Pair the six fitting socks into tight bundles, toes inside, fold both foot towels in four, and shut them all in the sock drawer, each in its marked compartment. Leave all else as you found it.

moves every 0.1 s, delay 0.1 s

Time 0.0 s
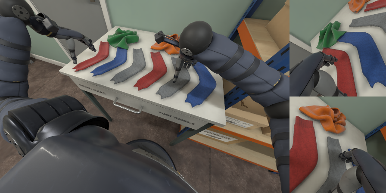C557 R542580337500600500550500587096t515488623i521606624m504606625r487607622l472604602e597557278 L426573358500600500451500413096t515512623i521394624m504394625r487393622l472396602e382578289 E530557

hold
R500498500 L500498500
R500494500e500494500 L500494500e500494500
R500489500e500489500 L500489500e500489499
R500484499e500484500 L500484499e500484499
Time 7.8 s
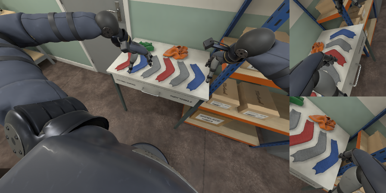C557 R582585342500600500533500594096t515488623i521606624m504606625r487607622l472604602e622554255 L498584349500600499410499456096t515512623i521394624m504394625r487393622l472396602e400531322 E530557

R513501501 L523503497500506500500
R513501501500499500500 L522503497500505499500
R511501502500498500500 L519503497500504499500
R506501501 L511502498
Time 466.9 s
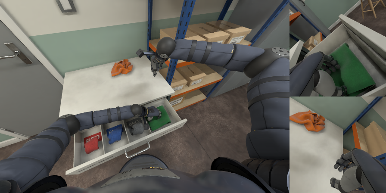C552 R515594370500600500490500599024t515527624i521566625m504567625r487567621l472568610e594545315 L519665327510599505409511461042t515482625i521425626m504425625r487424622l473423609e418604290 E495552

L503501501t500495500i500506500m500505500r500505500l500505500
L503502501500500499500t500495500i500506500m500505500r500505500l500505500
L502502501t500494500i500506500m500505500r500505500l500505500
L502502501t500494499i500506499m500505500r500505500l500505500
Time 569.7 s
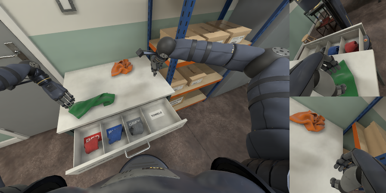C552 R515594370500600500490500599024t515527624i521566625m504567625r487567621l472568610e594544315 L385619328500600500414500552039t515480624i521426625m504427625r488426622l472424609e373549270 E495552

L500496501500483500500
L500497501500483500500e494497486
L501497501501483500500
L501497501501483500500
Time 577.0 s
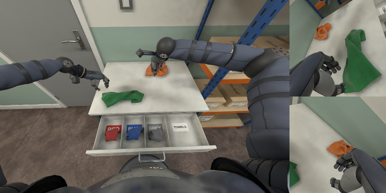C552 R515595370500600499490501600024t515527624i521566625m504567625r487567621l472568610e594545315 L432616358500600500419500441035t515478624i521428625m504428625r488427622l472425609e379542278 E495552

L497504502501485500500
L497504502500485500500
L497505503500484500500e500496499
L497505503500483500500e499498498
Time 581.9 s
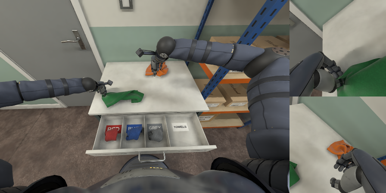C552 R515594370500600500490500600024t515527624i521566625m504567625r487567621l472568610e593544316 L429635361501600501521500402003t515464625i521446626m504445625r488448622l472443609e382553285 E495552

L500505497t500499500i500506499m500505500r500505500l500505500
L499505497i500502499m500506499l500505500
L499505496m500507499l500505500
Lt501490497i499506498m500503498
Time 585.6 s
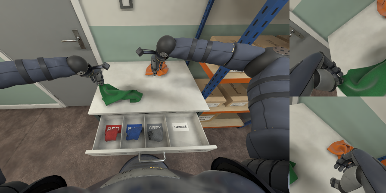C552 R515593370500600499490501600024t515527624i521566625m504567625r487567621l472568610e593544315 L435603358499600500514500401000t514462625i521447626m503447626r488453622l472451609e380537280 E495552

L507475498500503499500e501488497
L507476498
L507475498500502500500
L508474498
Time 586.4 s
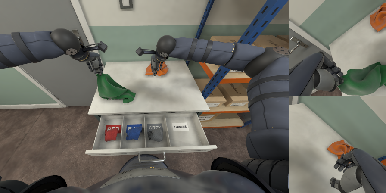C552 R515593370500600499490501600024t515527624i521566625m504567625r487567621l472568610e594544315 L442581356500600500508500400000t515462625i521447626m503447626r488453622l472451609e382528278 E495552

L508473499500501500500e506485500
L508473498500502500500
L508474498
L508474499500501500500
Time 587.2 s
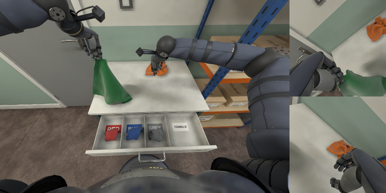C552 R515593370500600499490501600024t515527624i521566625m504567625r487567621l472568610e594544315 L449558355500600500504500400000t515462625i521447626m503447626r488453622l472451609e387519279 E495552

L505475498
L505475498
L505476498
L505477498
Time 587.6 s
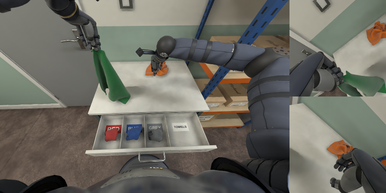C552 R515594370500600499490501600024t515527624i521566625m504567625r487567621l472568610e593544315 L451547354500600500504500400000t515462625i521447626m503447626r488453622l472451609e390514278 E495552

L504478498
L504478498
L503480498
L503481498e507490498
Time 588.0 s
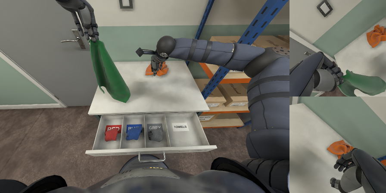C552 R515594370500600499490501600024t515527624i521566625m504567625r487567621l472568610e593544315 L452538353500600500504500400000t515462625i521447626m503447626r488453622l472451609e393510279 E495552

L503481498e507490497
L503482498e506492499
L502489499
hold
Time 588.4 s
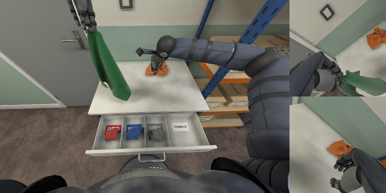C552 R515593370500600500490500600024t515527624i521566625m504567625r487567621l472568610e593544315 L454531352500600500504500400000t515462625i521447626m503447626r488453622l472451609e395507278 E495552

L499500500
hold
hold
hold
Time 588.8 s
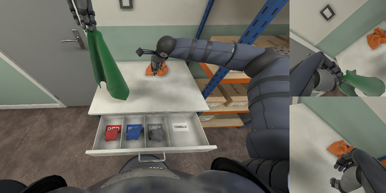C552 R515593370500600499490501600024t515527624i521566625m504567625r487567621l472568610e594544315 L454531352500600500504500400000t515462625i521447626m503447626r488453622l472451609e395507278 E495552

hold
hold
hold
hold
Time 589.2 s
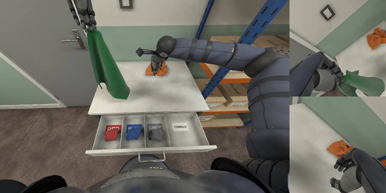C552 R515593370500600499490501600024t515527624i521566625m504567625r487567621l472568610e594544315 L453531352500600500504500400000t515462625i521447626m503447626r488453622l472451609e395507278 E495552

hold
hold
hold
hold
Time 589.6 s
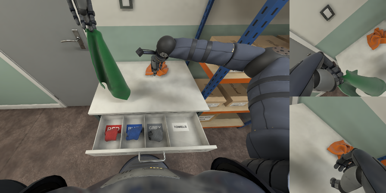C552 R515593370500600499490501600024t515527624i521566625m504567625r487567621l472568610e593544315 L453531352500600500504500400000t515462625i521447626m503447626r488453622l472451609e395507278 E495552

hold
hold
hold
hold
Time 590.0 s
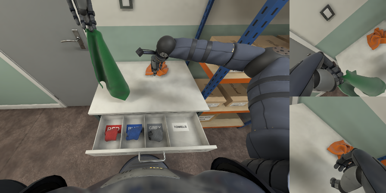C552 R515593370500600499490501600024t515527624i521566625m504567625r487567621l472568610e593544315 L453531352500600500504500400000t515462625i521447626m503447626r488453622l472451609e395507278 E495552

hold
hold
hold
hold
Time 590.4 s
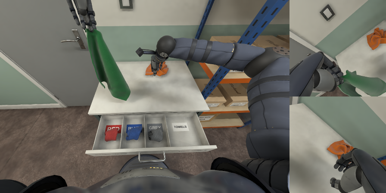C552 R515593370500600499490501600024t515527624i521566625m504567625r487567621l472568610e594544315 L453531352500600500504500400000t515462625i521447626m503447626r488453622l472451609e395507278 E495552

hold
hold
hold
hold
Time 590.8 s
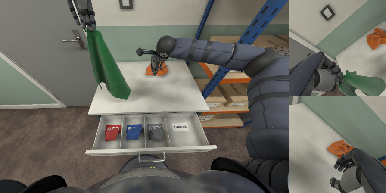C552 R515593370500600499490501600024t515527624i521566625m504567625r487567621l472568610e594544315 L453531352500600500504500400000t515462625i521447626m503447626r488453622l472451609e395507278 E495552

hold
hold
hold
hold
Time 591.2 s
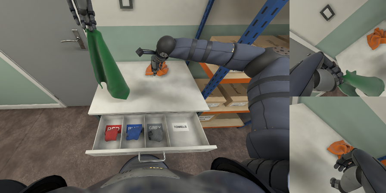C552 R515593370500600499490501600024t515527624i521566625m504567625r487567621l472568610e593544315 L453531352500600500504500400000t515462625i521447626m503447626r488453622l472451609e395507278 E495552

hold
hold
hold
hold
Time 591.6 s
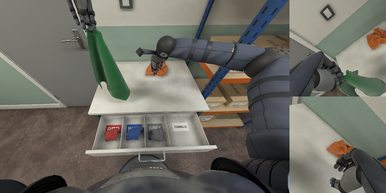C552 R515593370500600499490501600024t515527624i521566625m504567625r487567621l472568610e594544315 L453531352500600500504500400000t515462625i521447626m503447626r488453622l472451609e395507278 E495552

hold
hold
hold
hold
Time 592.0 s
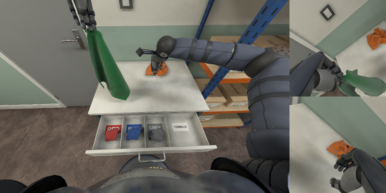C552 R515593370500600499490501600024t515527624i521566625m504567625r487567621l472568610e594544315 L453531352500600500504500400000t515462625i521447626m503447626r488453622l472451609e395507278 E495552

hold
hold
hold
hold
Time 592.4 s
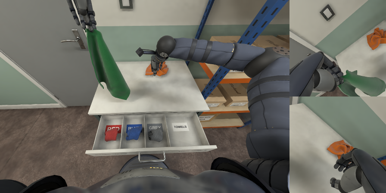C552 R515593370500600499490501600024t515527624i521566625m504567625r487567621l472568610e594544315 L453531352500600500504500400000t515462625i521447626m503447626r488453622l472451609e395507278 E495552

hold
hold
hold
hold
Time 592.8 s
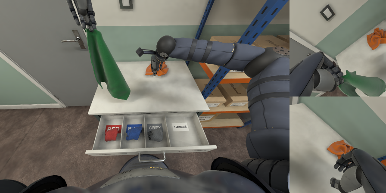C552 R515593370500600499490501600024t515527624i521566625m504567625r487567621l472568610e594544315 L453531352500600500504500400000t515462625i521447626m503447626r488453622l472451609e395507278 E495552

hold
hold
hold
hold
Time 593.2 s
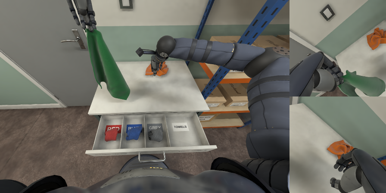C552 R515593370500600499490501600024t515527624i521566625m504567625r487567621l472568610e594544315 L453531352500600500504500400000t515462625i521447626m503447626r488453622l472451609e395507278 E495552

hold
hold
hold
hold
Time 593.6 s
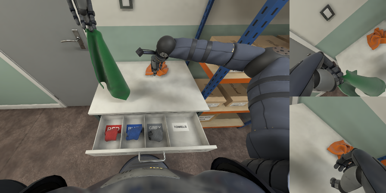C552 R515593370500600499490501600024t515527624i521566625m504567625r487567621l472568610e594544315 L453531352500600500504500400000t515462625i521447626m503447626r488453622l472451609e395507278 E495552

hold
hold
hold
hold
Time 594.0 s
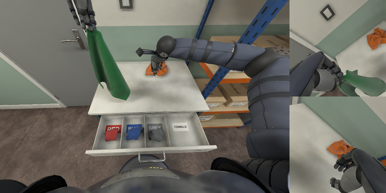C552 R515593370500600499490501600024t515527624i521566625m504567625r487567621l472568610e593544315 L453531352500600500504500400000t515462625i521447626m503447626r488453622l472451609e395507278 E495552

hold
hold
hold
hold
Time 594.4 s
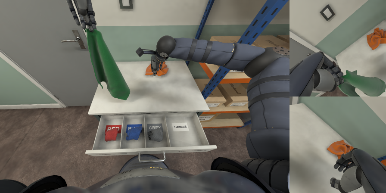C552 R515593370500600499490501600024t515527624i521566625m504567625r487567621l472568610e594544315 L453531352500600500504500400000t515462625i521447626m503447626r488453622l472451609e395507278 E495552

hold
R500500499500500503500t500497500i500503500m500503500r500503500l500504500 L500500500500503500500
R500499498500501506500t500489500i500512500m500511500r500511500l500512500 L500500500500506500500
R500499498500501508500t500488500i500513500m500512500r500512500l500512500 L500500500500507500500
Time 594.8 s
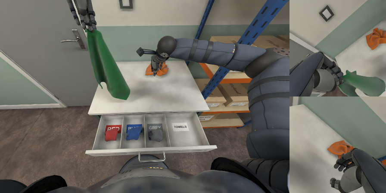C552 R515593369496600499491500600033t515523624i521571625m504571625r487571621l472574610e595545314 L453531352500600500499500400000t515462625i521447626m503447626r488453622l472451609e394508278 E495552

R500499499499500508500l500508499 L501499499500507500500
R499499498499500508500i500503500 L501499499500507500500
R499499498500501508500l500501500 L500499500500507500500
R499499498500501509500 L499500500500508500500
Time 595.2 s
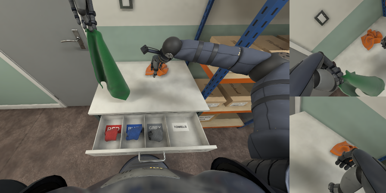C552 R514593369482598499492500600050t515514624i521579625m504579625r487580621l472582609e599547312 L454531352500600500487500401000t515462625i521447626m503448626r488453622l472451609e393509278 E495552

R499500498499501510500 L500500500500508500500
R498500498499501510500 L500500500500509500500
R498499498500501510500 L500499500500509500500i498523489
R498500498500501510500 L500500499500509500500
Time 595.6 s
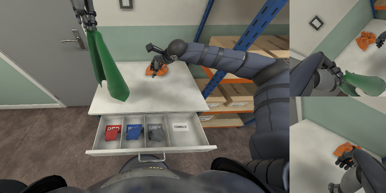C552 R513593368467594498493499600050t515514624i521579625m504579625r487580621l472582609e604551310 L453531352500600500474500403000t516462625i521447626m503448626r488453622l472451609e392512278 E495552

R498500498499501510500 L500500499500509499500
R497500498499500510500 L500500500500509499500
R497500498499501511500 L500500500500509500500e499502500
R497500497499501511500 L500500500500510500500
